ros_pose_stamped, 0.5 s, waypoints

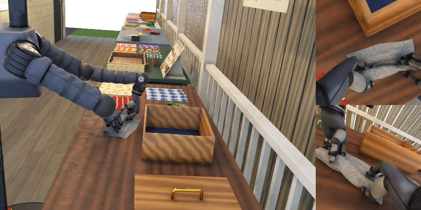R 462 36 20, 21 19 -96, 89 -44 11, 23, tips 15 24 125, 24 61 125, 6 62 125, -10 40 66, -21 39 60. L 526 145 37, -83 0 -56, -55 18 82, 17, tips 14 -30 124, 24 -61 127, 6 -64 125, -10 -43 56, -22 -42 51. Base. Camera 152 -1453 686, 32 89 -33, 95 -31 8
right_pose: {position: {x: 0.4616, y: 0.0361, z: 0.0202}, orientation: {x: -0.836, y: -0.530, z: -0.142, w: 0.025}}
right_gripper: {position: 0.0228}
right_thumb: {thumb_x: 0.0151, thumb_y: 0.0239, thumb_z: 0.1246}
right_index: {index_x: 0.0240, index_y: 0.0613, index_z: 0.1253}
right_middle: {middle_x: 0.0059, middle_y: 0.0622, middle_z: 0.1254}
right_ring: {ring_x: -0.0101, ring_y: 0.0400, ring_z: 0.0658}
right_little: {little_x: -0.0214, little_y: 0.0387, little_z: 0.0595}
left_pose: {position: {x: 0.5263, y: 0.1450, z: 0.0367}, orientation: {x: 0.566, y: -0.677, z: -0.302, w: 0.360}}
left_gripper: {position: 0.0172}
left_thumb: {thumb_x: 0.0137, thumb_y: -0.0299, thumb_z: 0.1244}
left_index: {index_x: 0.0242, index_y: -0.0605, index_z: 0.1266}
left_middle: {middle_x: 0.0064, middle_y: -0.0636, middle_z: 0.1247}
left_ring: {ring_x: -0.0101, ring_y: -0.0433, ring_z: 0.0558}
left_little: {little_x: -0.0218, little_y: -0.0419, little_z: 0.0511}
base: {forward: 0.0000, left: 0.0000, turn_left: 0.000}

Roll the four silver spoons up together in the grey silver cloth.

right_pose: {position: {x: 0.4615, y: 0.0362, z: 0.0214}, orientation: {x: -0.827, y: -0.534, z: -0.176, w: -0.029}}
right_gripper: {position: 0.0042}
right_thumb: {thumb_x: 0.0154, thumb_y: 0.0345, thumb_z: 0.1247}
right_index: {index_x: 0.0241, index_y: 0.0529, index_z: 0.1255}
right_middle: {middle_x: 0.0058, middle_y: 0.0528, middle_z: 0.1255}
right_ring: {ring_x: -0.0101, ring_y: 0.0399, ring_z: 0.0654}
right_little: {little_x: -0.0212, little_y: 0.0387, little_z: 0.0597}
left_pose: {position: {x: 0.5258, y: 0.1457, z: 0.0372}, orientation: {x: 0.569, y: -0.674, z: -0.301, w: 0.362}}
left_gripper: {position: 0.0025}
left_thumb: {thumb_x: 0.0168, thumb_y: -0.0483, thumb_z: 0.1183}
left_index: {index_x: 0.0217, index_y: -0.0472, index_z: 0.1222}
left_middle: {middle_x: 0.0060, middle_y: -0.0583, middle_z: 0.1224}
left_ring: {ring_x: -0.0103, ring_y: -0.0436, ring_z: 0.0556}
left_little: {little_x: -0.0213, little_y: -0.0414, little_z: 0.0515}
base: {forward: 0.0001, left: 0.0000, turn_left: 0.000}
